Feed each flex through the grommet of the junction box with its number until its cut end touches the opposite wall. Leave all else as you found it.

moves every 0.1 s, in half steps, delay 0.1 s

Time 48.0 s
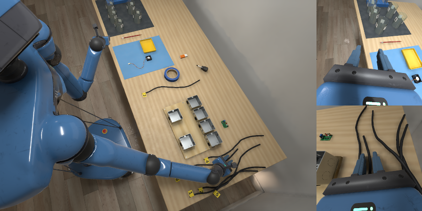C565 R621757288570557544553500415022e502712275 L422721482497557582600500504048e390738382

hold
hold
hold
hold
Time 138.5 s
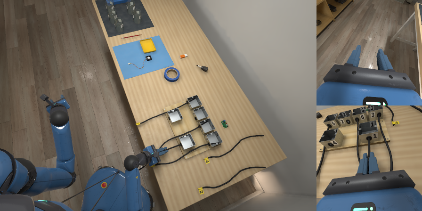C565 R526747299578551536542501409007e488738200 L371721363454557568583500556048e396738261

R518512503501496496500
R527508507502496493500
R530504510502500493500
R529502515500506494500
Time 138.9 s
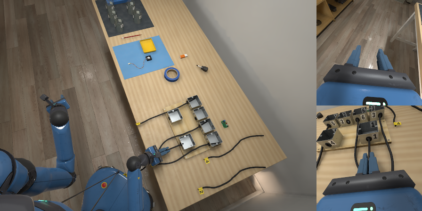C565 R531749300579547539544500410007e488738199 L371721363454557568583500556048e396738261

R524500518501514496500
R520500521499524498500
R520498519498528501500
R519496517498528501500
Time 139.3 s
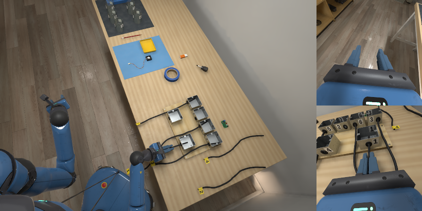C565 R536749304585545528532499405007e488738211 L371721363454557568583500556048e396738261

R516496512500524500500
R512496507500516500500
R507498502500508500500
hold
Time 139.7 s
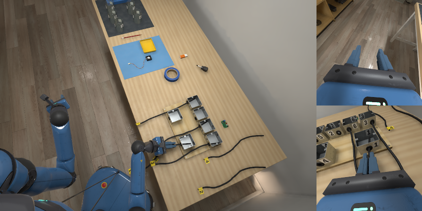C565 R539749306588546514517499401007e488737219 L371721363454557568583500556048e396738261

hold
hold
hold
hold
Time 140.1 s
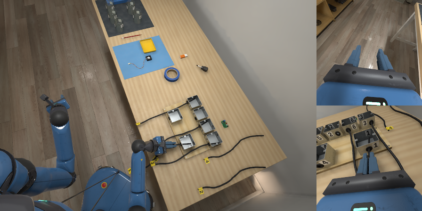C565 R539749306588546514516499401007e488737219 L371721363454557568583500556048e396738261

hold
hold
R507500502498506507500
R512498505498512515500
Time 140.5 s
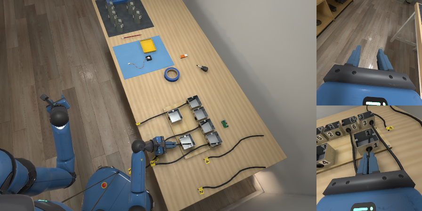C565 R539749306588546513516498401007e488737221 L371721363454557568583500556048e396738261

R514496506498514517500
R514496505498512515500
R515498502498508509500
R516500500
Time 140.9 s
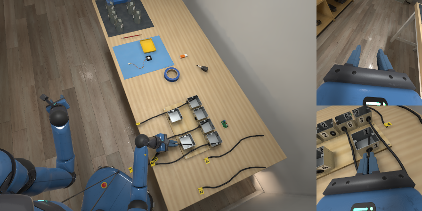C565 R541748308582557505507498400007e489735228 L370721363454557568583500556048e396738261

R518502499
R523504500
R523504500
R521504500
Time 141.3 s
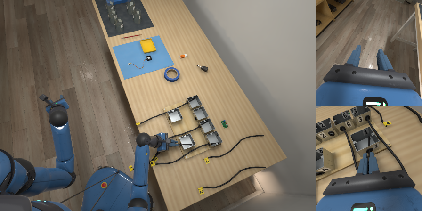C565 R542748307582558504507498400007e490735228 L370721363454557568583500556048e396738261

hold
R510500499499500498510
R508500498
R506500498501500498511
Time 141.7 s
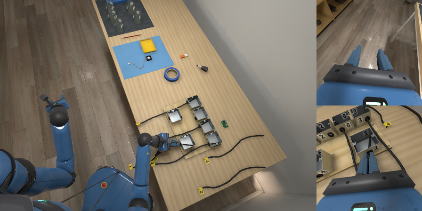C565 R543748307582558504507498400007e490735228 L371721363454557568583500556048e396738261

hold
R502502499499500498500
R500500500
R500498500
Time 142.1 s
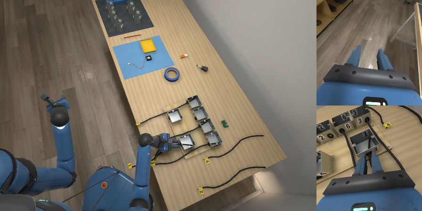C565 R544749307582557504506498400018e490735228 L371721363454557568583500556048e396738261

R502494501
R504488501
R499476502
R491466507
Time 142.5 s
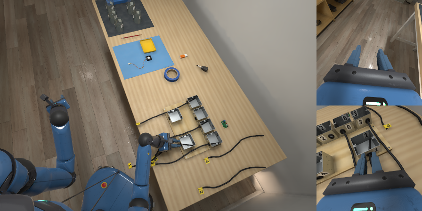C565 R545747307582557504507498400018e490735229 L371721363454557568583500556048e396738261

R488464508
R488472508
R493486504
hold
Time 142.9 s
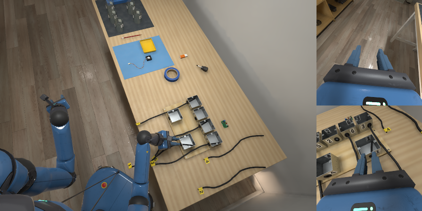C565 R542740309582557505507498400018e490734232 L371721363454557568583500556048e396738261

hold
R500490500
R502480499500500500503
R508472498
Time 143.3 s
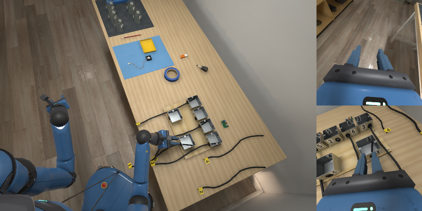C565 R542739309582557504507498400018e490734232 L371721363454557568583500556048e396738261

R517468493500500500506
R532464489
R548468485
R564478478500498500500
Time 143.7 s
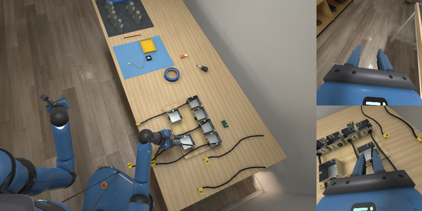C565 R547731307582557505507498400024e492733233 L371721363454557568583500556048e396738261

R578488474500498500505
R583496471500498500500
R585498470500498500503
R587500470502498499500
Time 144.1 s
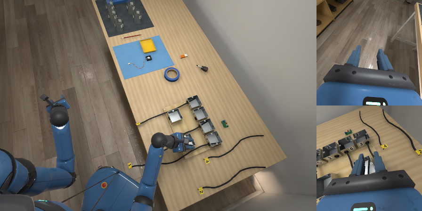C565 R565729302582557506508498400032e497734231 L371721363454557568583500556048e396738261

R588500472502498499503
R587498470500498500500
R587498470500496500503
R588500472
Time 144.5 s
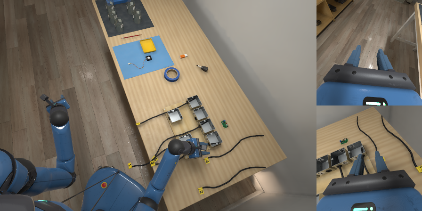C565 R584729295581558507510499400038e503733229 L371721363454557568583500556048e396738261

R588500472
R586498472502498499500
R586498472502496499505
R588498472
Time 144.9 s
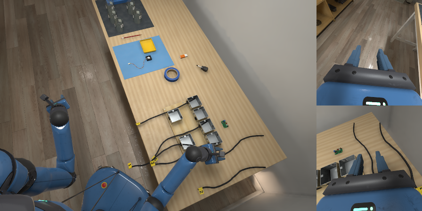C565 R604729289581558509512500401043e511732229 L371721363454557568583500556048e396738261

R587500470500498500503
R588498472
R588498472500498500500
R588500472500496500500
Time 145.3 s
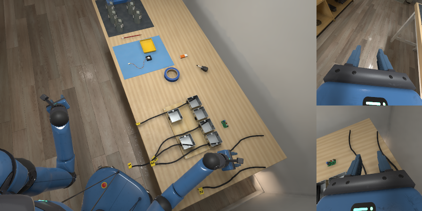C565 R624729282581558511513500401046e521728230 L371721363454557568583500556048e396738261

R586502474
R583506479
R577512485500498500503
R564516491
